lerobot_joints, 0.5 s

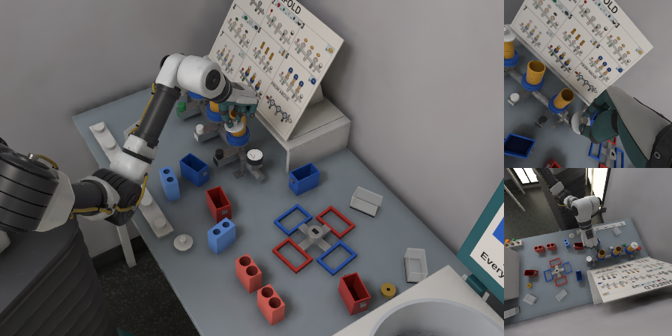R joints 34 -7 90 -19 -89 15, 582 -218 219, -1 0 -100, 95 -32 -1, 5, tips 15 29 124, 17 54 125, 6 45 63, -10 42 56, -22 41 51. Torso joints 424. Base. Camera -292 -764 1186, 58 33 -74, 50 -87 0
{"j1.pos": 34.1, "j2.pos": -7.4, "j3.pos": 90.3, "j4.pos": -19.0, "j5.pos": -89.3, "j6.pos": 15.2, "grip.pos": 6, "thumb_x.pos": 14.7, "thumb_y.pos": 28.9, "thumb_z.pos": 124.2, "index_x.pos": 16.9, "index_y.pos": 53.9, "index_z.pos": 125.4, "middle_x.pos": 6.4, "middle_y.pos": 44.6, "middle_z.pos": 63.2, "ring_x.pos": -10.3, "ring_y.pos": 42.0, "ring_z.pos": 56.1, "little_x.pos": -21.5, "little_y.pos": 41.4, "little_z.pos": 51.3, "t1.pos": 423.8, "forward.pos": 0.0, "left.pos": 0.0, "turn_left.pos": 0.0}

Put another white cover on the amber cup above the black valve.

{"j1.pos": 43.3, "j2.pos": -8.4, "j3.pos": 72.6, "j4.pos": -14.8, "j5.pos": -79.9, "j6.pos": 12.0, "grip.pos": 0, "thumb_x.pos": 17.7, "thumb_y.pos": 40.9, "thumb_z.pos": 121.2, "index_x.pos": 17.9, "index_y.pos": 44.0, "index_z.pos": 121.4, "middle_x.pos": 6.4, "middle_y.pos": 44.6, "middle_z.pos": 63.7, "ring_x.pos": -10.5, "ring_y.pos": 42.2, "ring_z.pos": 55.8, "little_x.pos": -21.0, "little_y.pos": 41.5, "little_z.pos": 51.2, "t1.pos": 423.7, "forward.pos": 0.0, "left.pos": 0.0, "turn_left.pos": 0.0}
